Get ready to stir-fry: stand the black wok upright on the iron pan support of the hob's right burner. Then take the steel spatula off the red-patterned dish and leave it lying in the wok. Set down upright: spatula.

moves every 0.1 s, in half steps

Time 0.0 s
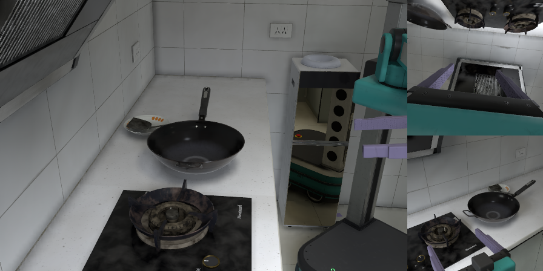C524 R582589446403514520480497402128e653579456

hold
R494502503498502500500
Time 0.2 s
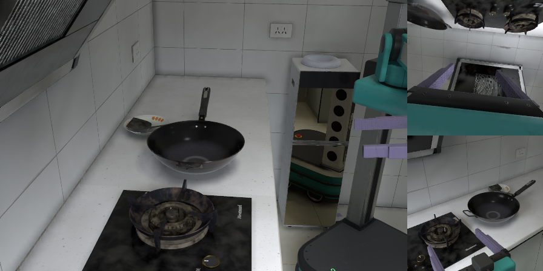C524 R582589446403514520480497402128e653579456

R489506508496504499500
R477514520490508498500
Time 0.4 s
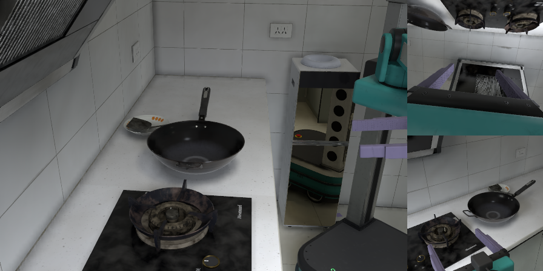C524 R580590447403515521478495403128e652579456

R463520532483512495497
R444532545476518492500
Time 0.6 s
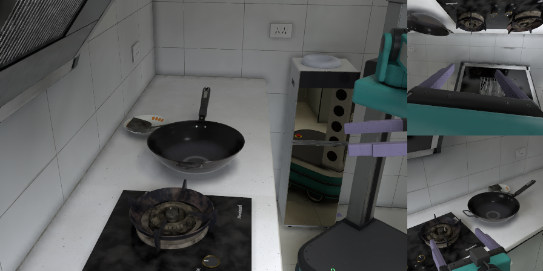C524 R577592449404517524474491404125e648580457

R428540556470522490497
R417548566466526489500
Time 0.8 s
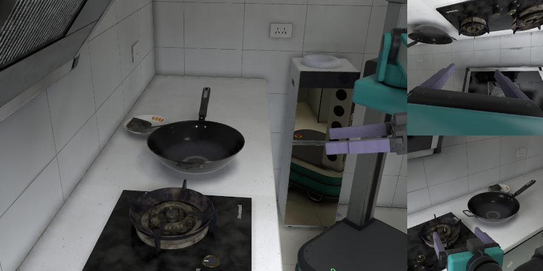C524 R567597457408525530464479409122e640579459

R412552572462530490500
R411554579460534490500
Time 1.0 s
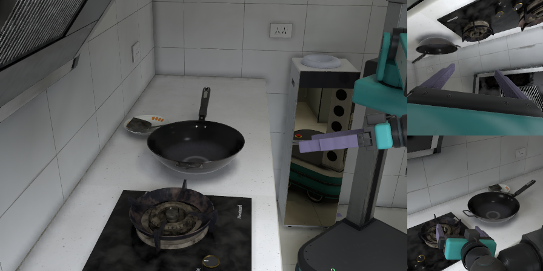C524 R558603465413533537453468418122e630579462

R414556582458536490495
R418554584458538490500
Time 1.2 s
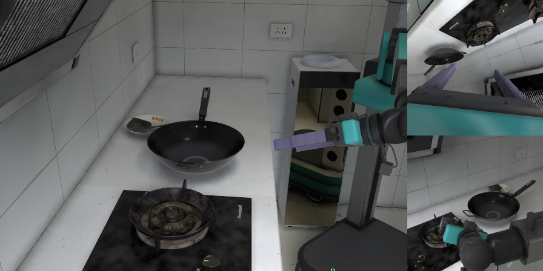C524 R549609473420542542441458430117e618579465

R424552585458540492500
R430550586459542494500
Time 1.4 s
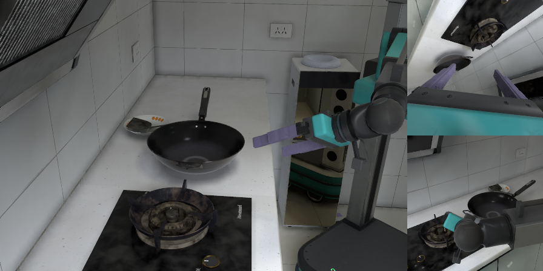C524 R541614482428551546431451447117e606579470

R435548587461542496496
R440544584463542496500
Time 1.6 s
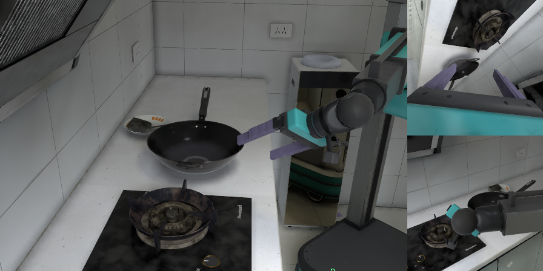C524 R534620491436559549423446466113e595578476

R444544584463542498500
R450540583464544500500
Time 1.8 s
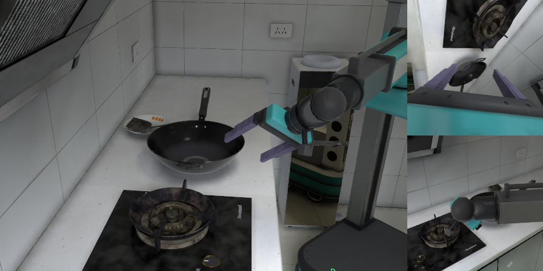C524 R528624500444566550419443486113e585578483

R454538584465546499495
R458536581465548499500
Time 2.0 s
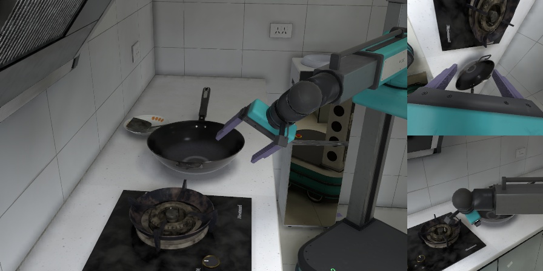C524 R523628509453573550418443507108e575577490

R462536581467548499500
R466532580470548501500
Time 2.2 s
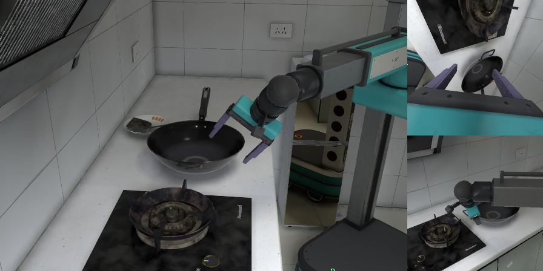C524 R519632517462579549421445528108e566577498

R468530578470548501496
R470526578470548501500
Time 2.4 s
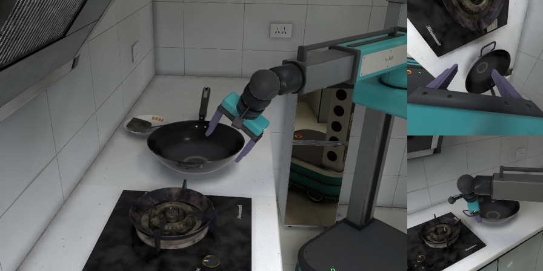C524 R516635526471584545428449548104e558577507

R472524577472550500500
R475522575474552500500
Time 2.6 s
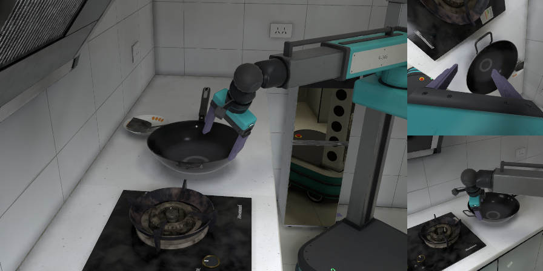C524 R513638534479589541439455565104e550576516

R479522572474552500495
R481518572476550502500
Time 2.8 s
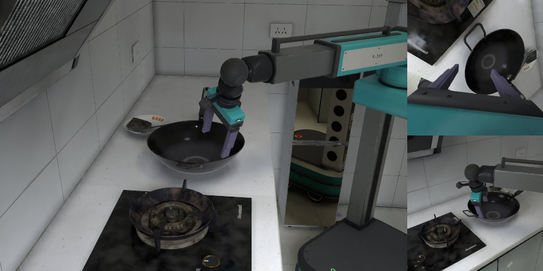C524 R511640541486592536453462580099e544576526

R481516574476552502500
R483514572476552500500
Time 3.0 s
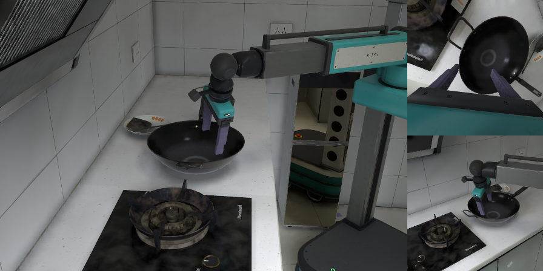C524 R509641547490594531465467588099e538575536

R483512572477552497496
R484508569479552497500
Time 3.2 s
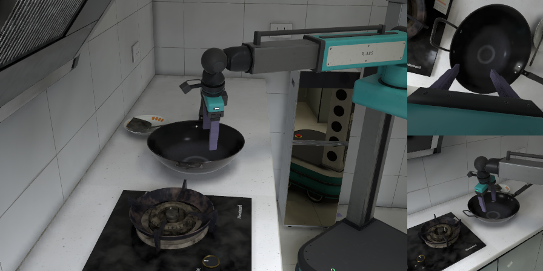C524 R507642555497597524482476595095e533575547

R486506569479554497500
R489504571479554497500
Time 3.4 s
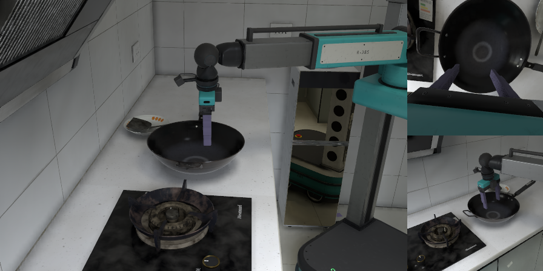C524 R506643564503599515506485599095e528575557

R491502570479552497496
R490500568479552495500
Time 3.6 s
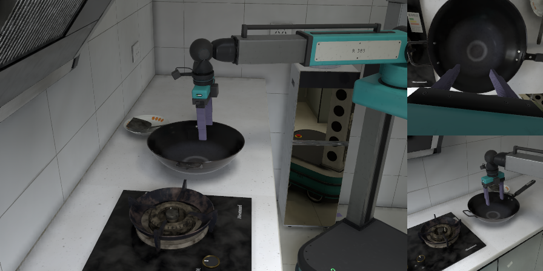C524 R505643571506600506525493597091e525574569

R490498568479554495500
R491494570479554495500
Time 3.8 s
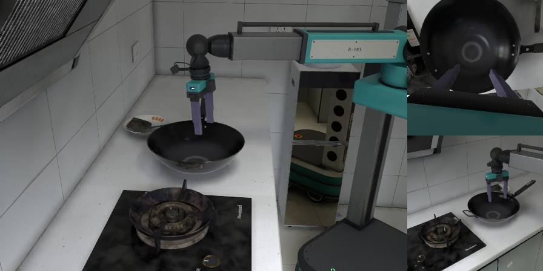C524 R503643578508600497544499590091e523574581

R493492572481554493495
R495490570480552491500
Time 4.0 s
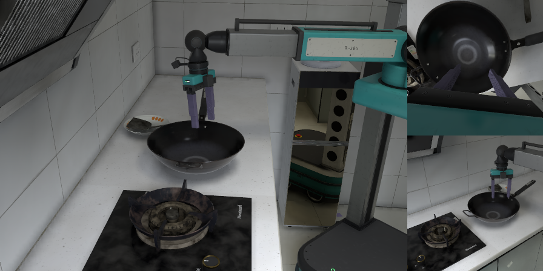C524 R503642586510599488561504579086e521574593

R495488570480552491500
R495484572478552491500
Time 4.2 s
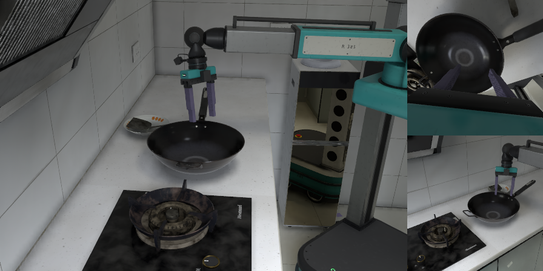C524 R502641593510597478575507566086e520573604

R495482574478552491496
R498478575478552489500
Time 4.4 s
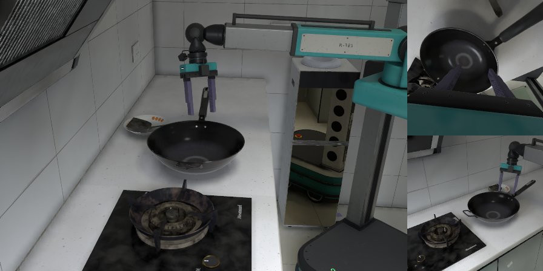C524 R501639601508595469586509550082e520573617

R500476577478552487500
R500474579478552487500
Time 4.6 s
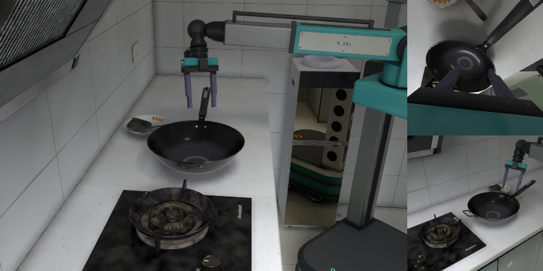C524 R501636609506591460595508531082e522573630

R500472579478552487495
R502478577478548487500
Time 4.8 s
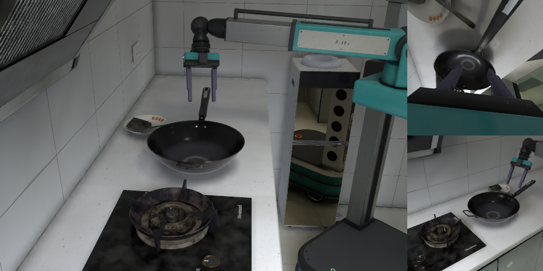C524 R501633617501587452599505512077e524573642

R501492573478544489494
R501516557485534492500
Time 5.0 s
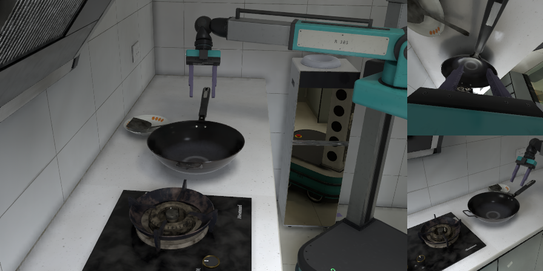C524 R502633625497584445600502497071e527574653

R499542535491522495500
R498546514495510497500
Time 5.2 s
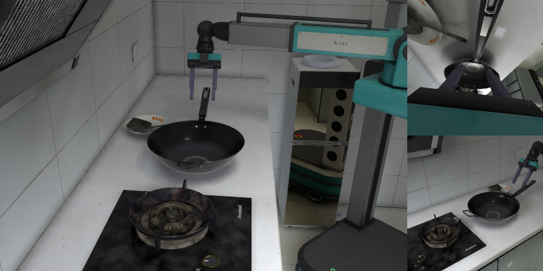C524 R501638628494582443600500490071e529579658

R501534504
R500518502
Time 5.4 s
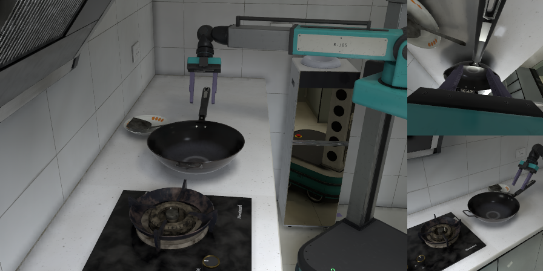C524 R502641628495582443599500490071e529582659

R500508500
R500504500
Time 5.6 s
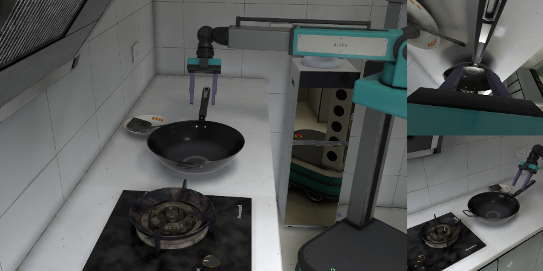C524 R502641628495582443600500490071e529583659

hold
hold
R500502498500500500496
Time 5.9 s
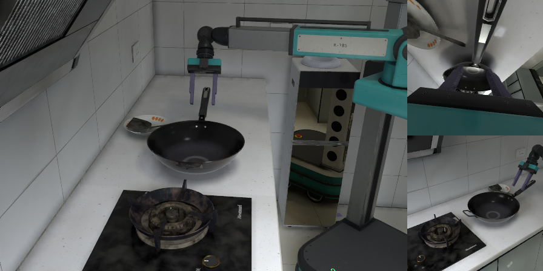C524 R502642628495582443600500490071e529583659

R500508498
R499518496500500500488
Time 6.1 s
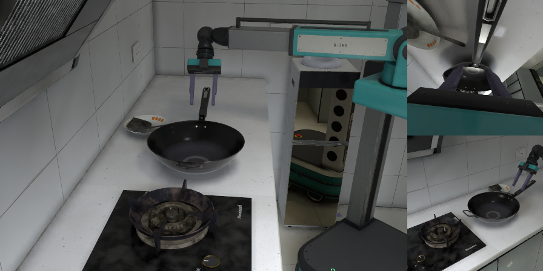C524 R502642628495582443600500490071e529584659

R499536492
R498552488500500500481
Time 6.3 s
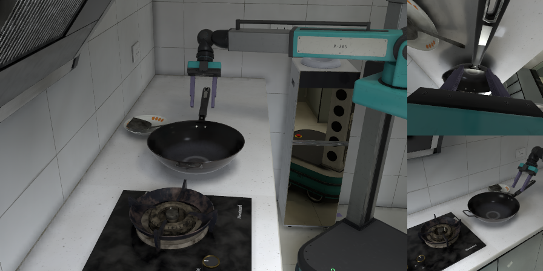C524 R502646627495582443600500490059e529587658

R500558486
R500554486
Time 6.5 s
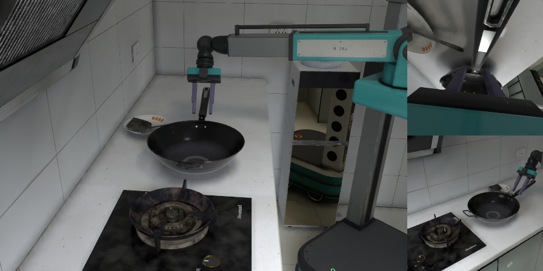C524 R501650626495582443600500490052e529592657

R500546486
R498540488
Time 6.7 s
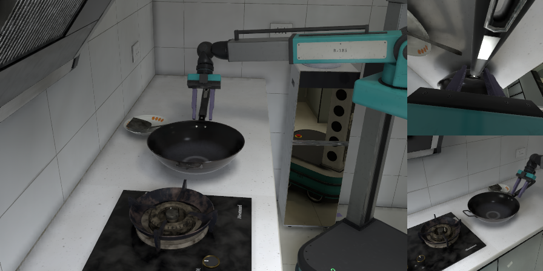C524 R501656625495582443600500490052e528597656

R499530492
R499522494
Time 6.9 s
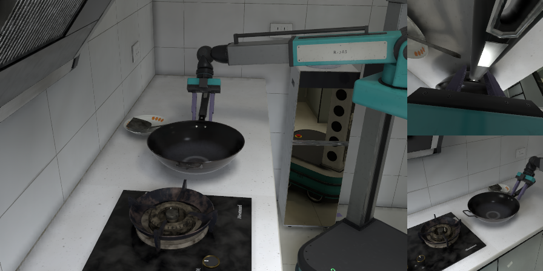C524 R501660623495582443600500490052e528600655

R499512496
hold
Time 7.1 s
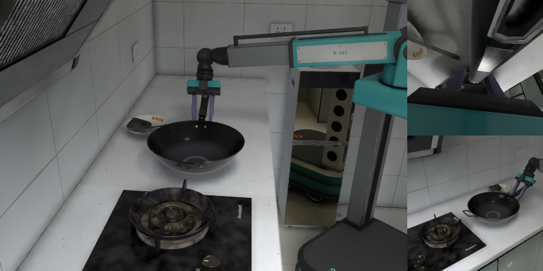C524 R501662623495582443600500490052e528601655

hold
R500500500500500500460
R500500500500500500460
R500500500500500500460
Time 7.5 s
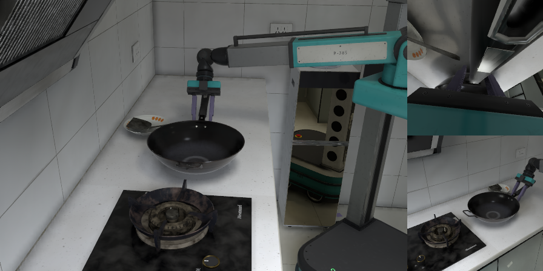C524 R501662623494582443600500490052e528601655

hold
hold
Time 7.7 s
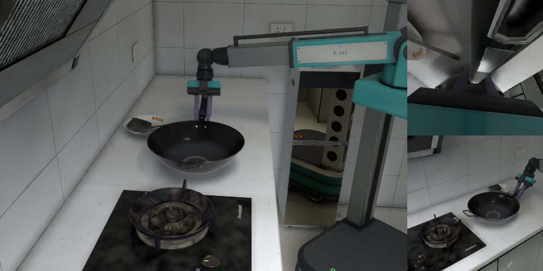C524 R501662623495582443600500490031e528601655

R500498500500500500467
hold
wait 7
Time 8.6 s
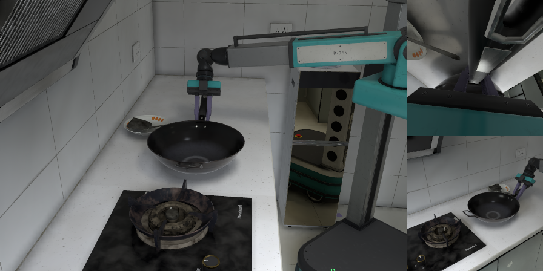C524 R501662623494582443599500490032e528601655

R500490500
R500478500498500500500
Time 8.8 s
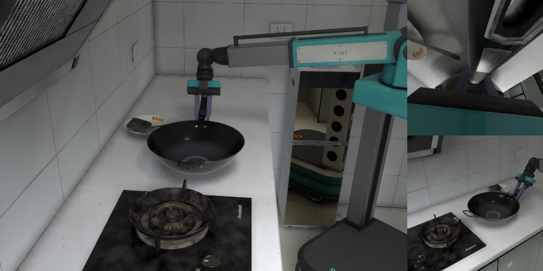C524 R501661623494582443599500490032e528601654

R500460498494500501500
R501444496490500502500
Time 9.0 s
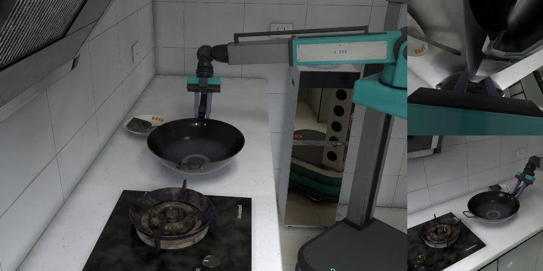C524 R501658622494581442599500490032e529598655

R500430490490500502500
R497416478486500502500
